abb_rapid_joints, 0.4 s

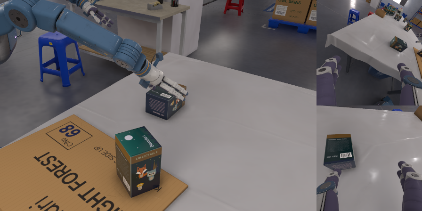R joints 126 34 55 25 -40 4, 756 -460 183, 64 25 -73, 54 -82 18, 126, tips 0 -75 146, 12 74 147, -12 74 147. L joints 167 62 116 -16 -13 51, 589 287 223, 67 -52 -53, -42 -85 31, 126, tips 0 75 145, 12 -74 147, -12 -74 147. Torso joints 619. Camera 502 -1332 675, 21 83 -52, 97 -22 4
T_ROB_R: MoveAbsJ [125.7,33.8,55.3,24.8,-40.4,3.8], vmax, fine, tool0;
T_ROB_R: g_MoveTo 126.1;
T_ROB_R: Set_thumb [0.0,-74.9,145.6];
T_ROB_R: Set_index [11.5,74.3,146.9];
T_ROB_R: Set_middle [-11.5,73.9,146.6];
T_ROB_L: MoveAbsJ [167.2,61.9,116.0,-16.0,-13.5,50.9], vmax, fine, tool0;
T_ROB_L: g_MoveTo 126.1;
T_ROB_L: Set_thumb [0.0,75.1,145.4];
T_ROB_L: Set_index [11.5,-74.1,146.5];
T_ROB_L: Set_middle [-11.5,-74.1,146.5];
Set_torso [619.3];

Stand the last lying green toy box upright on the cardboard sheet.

T_ROB_R: MoveAbsJ [122.2,19.4,53.2,12.9,-40.4,23.2], vmax, fine, tool0;
T_ROB_R: Set_thumb [0.0,-75.6,145.8];
T_ROB_R: Set_index [11.5,74.2,147.0];
T_ROB_R: Set_middle [-11.5,74.4,146.7];
T_ROB_L: MoveAbsJ [167.2,61.9,116.0,-16.0,-13.6,50.9], vmax, fine, tool0;
